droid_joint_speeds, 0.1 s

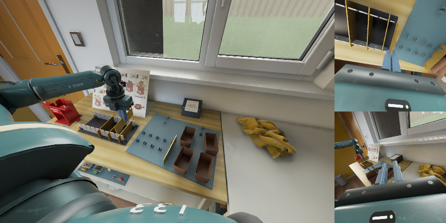R joints 57 91 -77 118 -163 -36 -121, 428 -239 1062, 49 87 0, 87 -49 0, 16. L joints 72 89 -74 112 -91 88 38, 363 438 940, 1 -1 -100, 25 -97 1, 1. Torso joints 385. Base. Head 31 39. Camera 103 44 1325, 67 40 -63, 51 -86 0

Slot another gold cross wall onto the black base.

[0.00, 0.00, 0.00, 0.00, 0.00, 0.00, 0.00, 0.85, -0.10, 0.24, 0.03, -0.55, 0.05, -0.04, -0.84, 1.00, 0.000, 0.000, 0.000, 0.00, 0.00, 0.00]
